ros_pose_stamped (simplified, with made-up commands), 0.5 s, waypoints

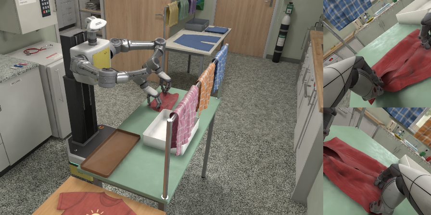R 594 -75 836, 2 1 -100, 100 0 2, 44, tips 14 21 134, 25 81 135, 7 81 135, -11 81 132. L 596 130 855, 2 -2 -100, -100 0 -2, 0, tips 16 -36 135, 26 -50 134, 5 -52 136, -11 -52 132. Base. Camera 1291 -1656 1847, -32 80 -51, 92 39 4
right_pose: {position: {x: 0.5938, y: -0.0748, z: 0.8365}, orientation: {x: 0.706, y: 0.708, z: 0.010, w: 0.003}}
right_gripper: {position: 0.0436}
right_thumb: {thumb_x: 0.0137, thumb_y: 0.0211, thumb_z: 0.1343}
right_index: {index_x: 0.0252, index_y: 0.0810, index_z: 0.1355}
right_middle: {middle_x: 0.0069, middle_y: 0.0809, middle_z: 0.1354}
right_ring: {ring_x: -0.0114, ring_y: 0.0809, ring_z: 0.1315}
left_pose: {position: {x: 0.5956, y: 0.1304, z: 0.8547}, orientation: {x: -0.707, y: 0.707, z: -0.017, w: 0.000}}
left_gripper: {position: 0.0000}
left_thumb: {thumb_x: 0.0160, thumb_y: -0.0360, thumb_z: 0.1354}
left_index: {index_x: 0.0257, index_y: -0.0502, index_z: 0.1344}
left_middle: {middle_x: 0.0055, middle_y: -0.0524, middle_z: 0.1363}
left_ring: {ring_x: -0.0110, ring_y: -0.0516, ring_z: 0.1316}
base: {forward: 0.0000, left: 0.0000, turn_left: 0.000}

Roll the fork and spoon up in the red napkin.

right_pose: {position: {x: 0.5913, y: -0.0747, z: 0.8326}, orientation: {x: 0.706, y: 0.708, z: 0.012, w: 0.006}}
right_gripper: {position: 0.0282}
right_thumb: {thumb_x: 0.0150, thumb_y: 0.0278, thumb_z: 0.1343}
right_index: {index_x: 0.0252, index_y: 0.0712, index_z: 0.1355}
right_middle: {middle_x: 0.0068, middle_y: 0.0711, middle_z: 0.1354}
right_ring: {ring_x: -0.0114, ring_y: 0.0711, ring_z: 0.1315}
left_pose: {position: {x: 0.5961, y: 0.1303, z: 0.8545}, orientation: {x: -0.707, y: 0.707, z: -0.016, w: 0.000}}
left_gripper: {position: 0.0002}
left_thumb: {thumb_x: 0.0201, thumb_y: -0.0702, thumb_z: 0.1215}
left_index: {index_x: 0.0205, index_y: -0.0370, index_z: 0.1281}
left_middle: {middle_x: 0.0054, middle_y: -0.0421, middle_z: 0.1308}
left_ring: {ring_x: -0.0110, ring_y: -0.0520, ring_z: 0.1315}
